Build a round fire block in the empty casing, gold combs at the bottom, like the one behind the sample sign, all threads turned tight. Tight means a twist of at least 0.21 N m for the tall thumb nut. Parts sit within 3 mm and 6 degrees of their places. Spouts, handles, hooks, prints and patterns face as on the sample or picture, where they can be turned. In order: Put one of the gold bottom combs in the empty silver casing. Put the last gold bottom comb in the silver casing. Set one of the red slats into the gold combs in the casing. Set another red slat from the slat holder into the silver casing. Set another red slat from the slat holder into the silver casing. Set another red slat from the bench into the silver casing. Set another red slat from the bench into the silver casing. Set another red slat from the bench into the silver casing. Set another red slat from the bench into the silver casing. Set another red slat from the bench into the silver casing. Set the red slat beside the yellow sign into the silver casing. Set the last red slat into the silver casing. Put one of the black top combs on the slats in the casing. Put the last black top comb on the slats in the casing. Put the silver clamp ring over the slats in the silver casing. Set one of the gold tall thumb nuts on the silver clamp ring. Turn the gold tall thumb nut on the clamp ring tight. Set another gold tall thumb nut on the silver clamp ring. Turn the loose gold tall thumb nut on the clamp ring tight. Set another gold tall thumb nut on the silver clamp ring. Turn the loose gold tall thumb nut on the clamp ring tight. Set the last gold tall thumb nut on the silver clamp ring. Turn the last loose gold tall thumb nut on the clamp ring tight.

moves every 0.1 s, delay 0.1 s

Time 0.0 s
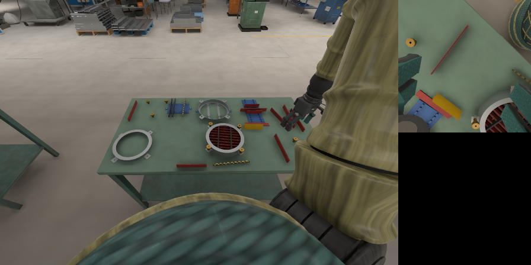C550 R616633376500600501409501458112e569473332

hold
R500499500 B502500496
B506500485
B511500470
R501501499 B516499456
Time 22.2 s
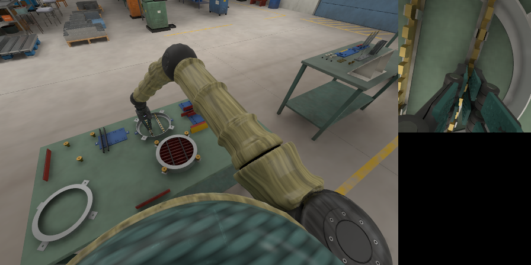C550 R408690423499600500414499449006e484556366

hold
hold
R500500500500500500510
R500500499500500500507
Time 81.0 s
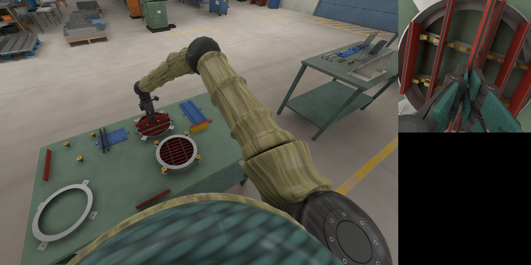C550 R416677430500600501551501414005e503554375

R500501500
R500503500
R500504500499500499500
R499505500
R499505500
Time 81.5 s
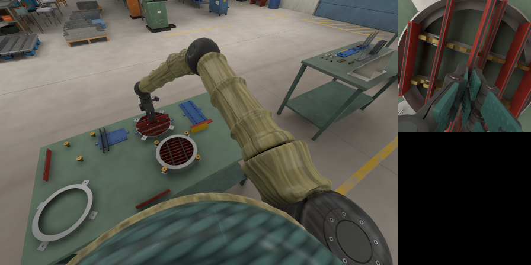C550 R416678430500600500551500414005e502556375

R500505500
R500504500
R500499500
hold
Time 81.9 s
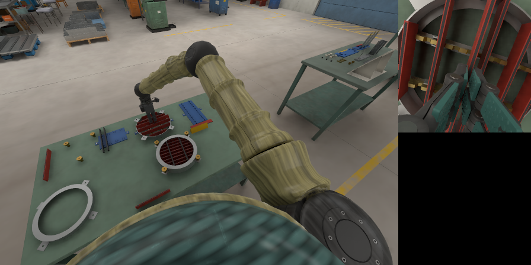C550 R416680430501600500551500414005e501557375

R500499500
hold
hold
hold
R500499499
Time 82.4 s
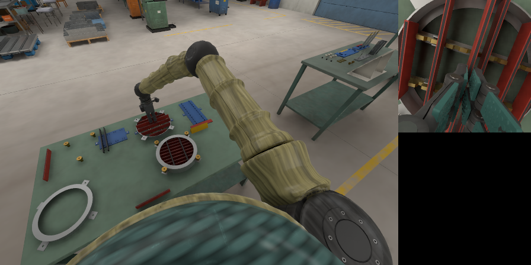C550 R416680430500600500551500414005e501557375

R500496499
R500493500
R500492500
R500494500
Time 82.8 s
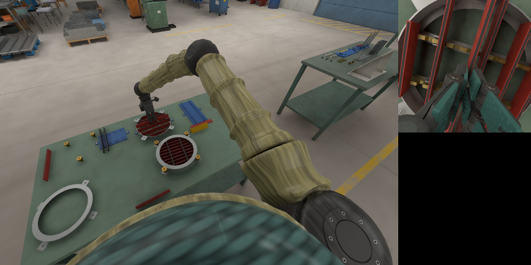C550 R416678430500600500551500414005e502556375

R500496500
hold
hold
R500500499
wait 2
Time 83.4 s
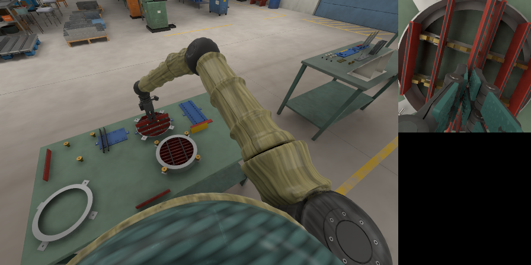C550 R416677430500600500551500414005e502555375

R500501500
R500503500500500501500
R500504499
R500504499
R499505499
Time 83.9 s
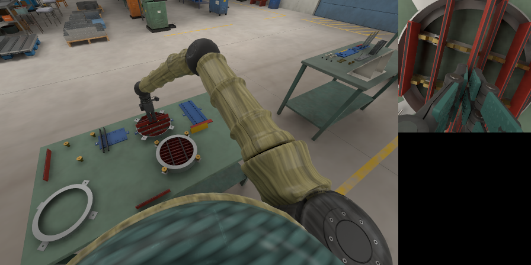C550 R416678430500600500551500414005e502556375

R499505500
R499505500
R500504501
R500504501
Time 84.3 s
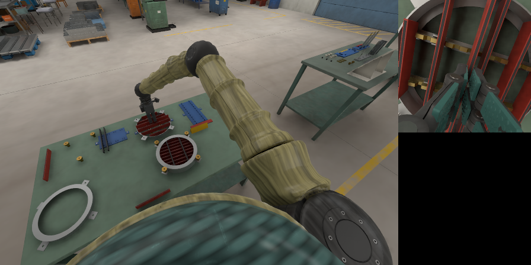C550 R416680430500600500551500414005e501557375

R499504501
R499505500
R500505500
R500505499
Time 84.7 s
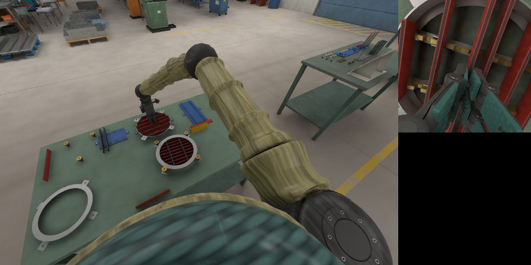C550 R416682430500600500551500414005e501559375

R500505499
hold
R500499500
hold
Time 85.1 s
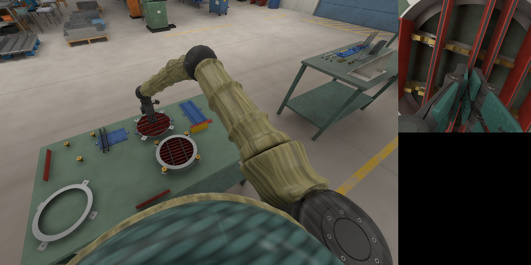C550 R416684430500600500551500414005e500560375

hold
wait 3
R500500500500500500510
R500500499500500500504
hold
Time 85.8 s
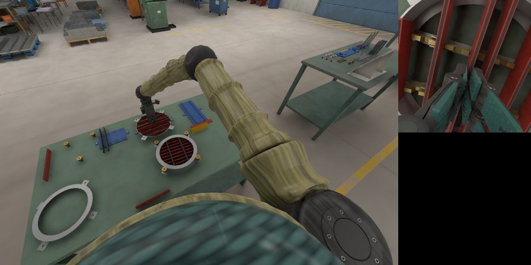C550 R416684430500600500551500414010e500560375

R500495500
R500489500
R500479499500499500500
R500471497500498500500
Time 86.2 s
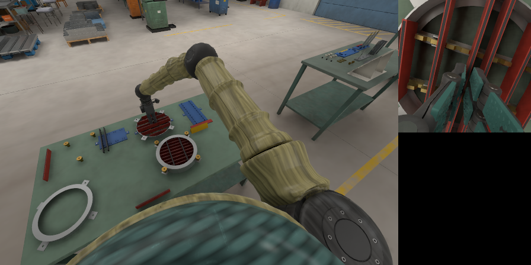C550 R416681430500600500551500414010e501559375

R501472486500490500500
R504484468500479500532
R505492457500471500500e517478501
R505497454499469500500
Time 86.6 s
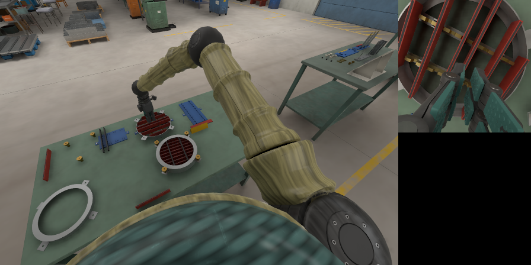C550 R417671418499600501573501431031e507545375

R506500453499468500500
R505500453499468500500
R505499454499469500500
R506499454500469499500
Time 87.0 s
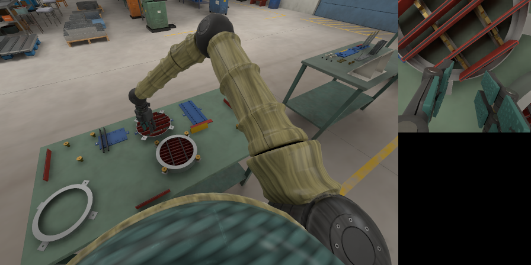C550 R420671398499600500596501473042e511538374

R506500454500469499500e506492499
R505500454499469500500
R505501454499469500500
R505500454499469500500
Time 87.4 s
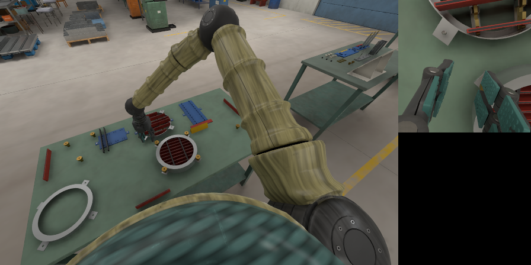C550 R423671377500600500598500521042e513534373

R505499453499469499500e500495498
R505499454500469499500e499496498
R506500454500469500500
R506500454499469500500
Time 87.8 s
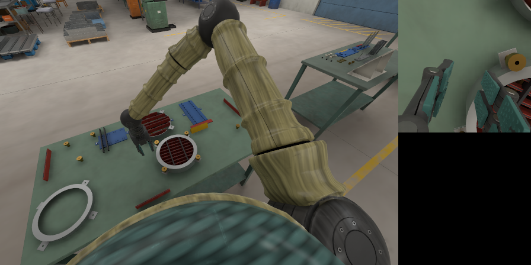C550 R426671357500600501577499564042e512531372

R505500453499469500500
R505500453499469500500e490498496
R505500454500468500500e489499496
R505500455500469500500e487499495
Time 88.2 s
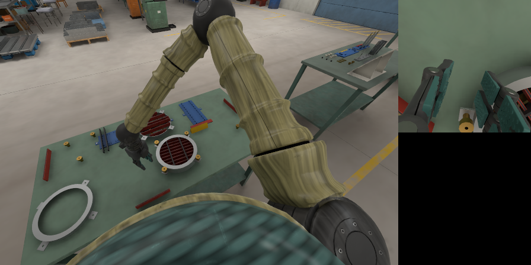C550 R428671337500600501539500592042e507529369

R505499454499469500500e486498494
R505499454499469499500e482498492
R506500454500469500500e480498491
R505500454500469500500e478499490
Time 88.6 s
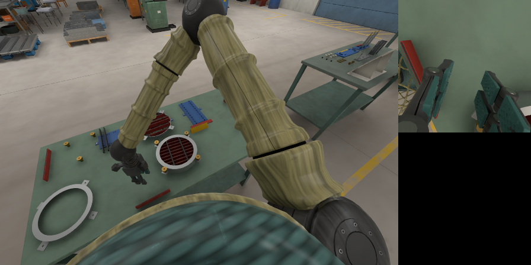C550 R431671319500600500497500600042e502528367

R505500456500470500500e478500490
R505502458499472500500e477501489
R504506468499479500500e480504491
R502511483500489500500e485509496
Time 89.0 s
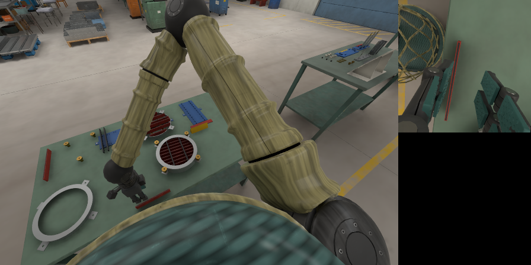C550 R433672300499600501455499589042e492527362

R501510494500496500500
R500505499
hold
hold
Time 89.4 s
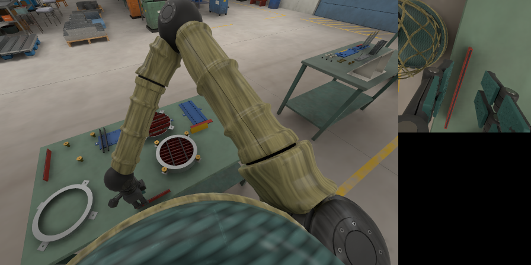C550 R434675297500600501449499586042e487530360

hold
R501500500500500500480
R506504503
R513508507499500500500
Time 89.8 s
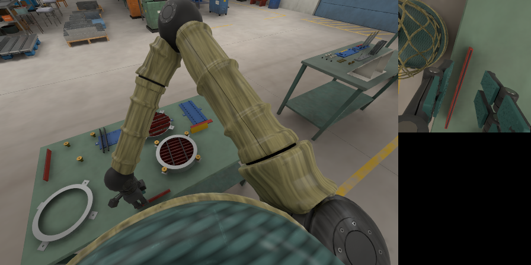C550 R434676297499600501449499586036e487530360

R519513510
R523516512499501499500e513511511
R516517509e508514509
R507517504e500514505
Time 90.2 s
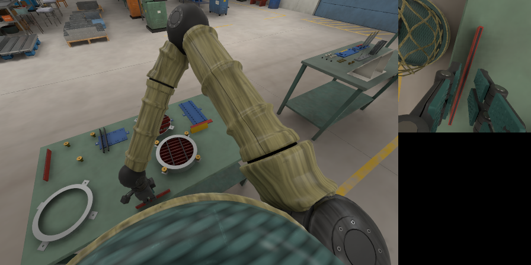C550 R443682302500600499450501586022e492534365

R502515501e495512502
R500510500e496509501
R500505500
hold
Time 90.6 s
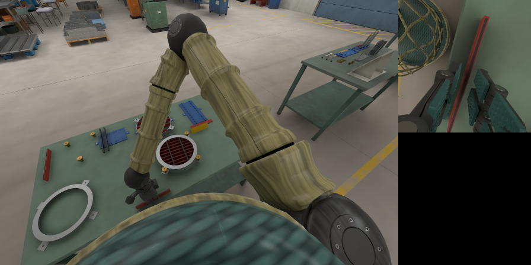C550 R443687303500600499450501586022e491538366

hold
R499500499500500500478
hold
hold
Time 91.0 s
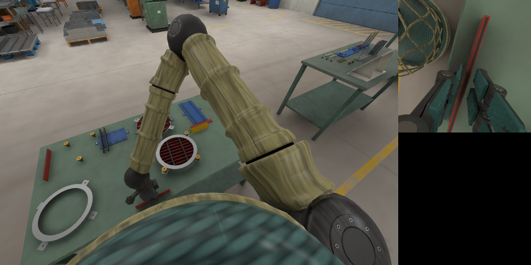C550 R443687303500600499450501586012e491538366

hold
hold
hold
R500493501
R499485503
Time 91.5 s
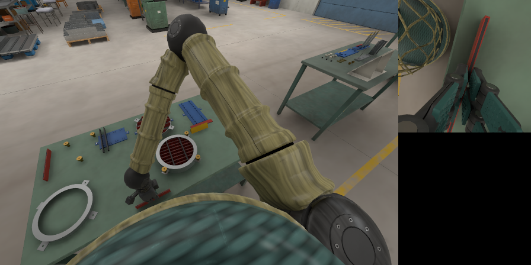C550 R443687303500600499450501586005e491537366

R495477511e512479498
R491471519e520476500
R489466527500501500500e527474501
R488465533500505500500e530476502
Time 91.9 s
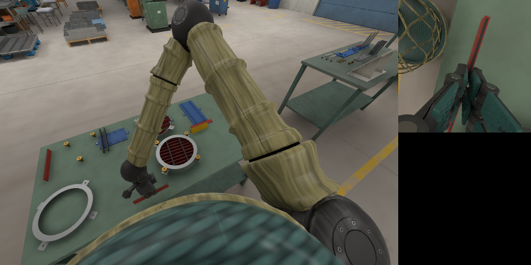C550 R441676309500600499450501586005e499527366

R489474536500515500500e528484504
R493487538500525500500e523493505
R495496537501531500500e517498505
R496499536501533500500
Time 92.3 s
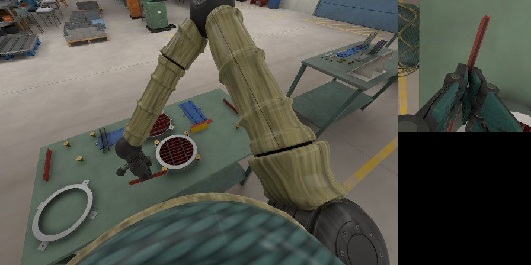C550 R436667325500600499475501597005e510523368

R496500535500533500500
R496500534500532500500
R497500534501532499500e507499502
R497499535501533500500e507500502
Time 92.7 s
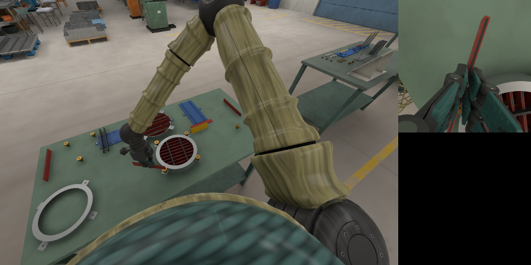C550 R435667338500600499519501598005e513523369

R497500534501533500500e505499501
R497500534501533500500e503499500
R496500534501532500500
R496499534500532500500
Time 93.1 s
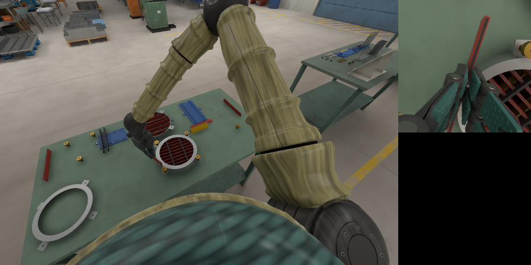C550 R433667354500600499565501576005e516523370

R497499534500533500500
R497500534501532500500e499501500
R497500534501532500500
R496500534500533500500
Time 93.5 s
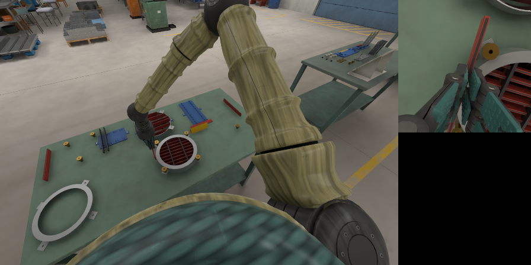C550 R431667369500600500593500536005e516523370

R496499534500532499500
R497500535501532499500
R497500534501532500500
R497500534501533500500e495505501
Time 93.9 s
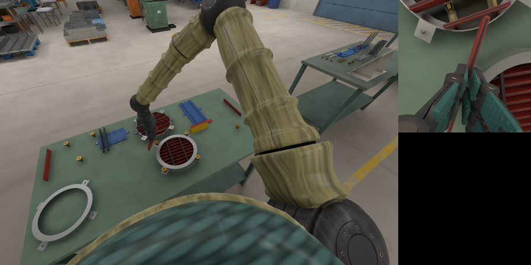C550 R430667384500600499599500486005e514524370

R496499534501533500500e494506501
R497500534501532500500e491505500
R497500534500532500500
R496501532500531500500
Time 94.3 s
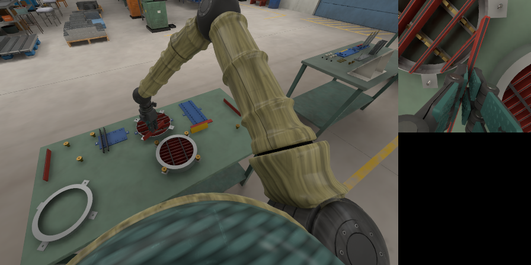C550 R428667401500600500577500436005e510528370

R498511526501525500500
R498520518501517500500
R499523508501508500500
R500520502
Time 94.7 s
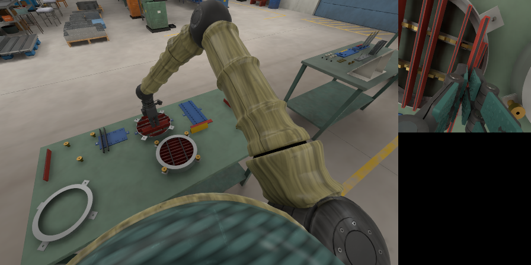C550 R427672411500600499552499415005e506533371

R500511499
hold
hold
hold
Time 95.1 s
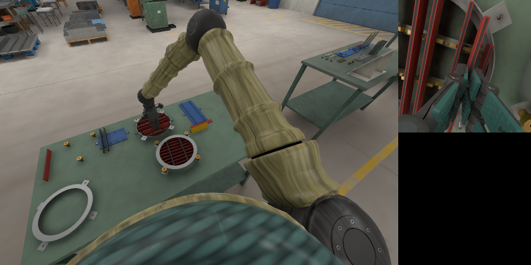C550 R427677412500600500551500414005e504537371

hold
R500501500
R500503500
R500505500
R500505501
R500504500
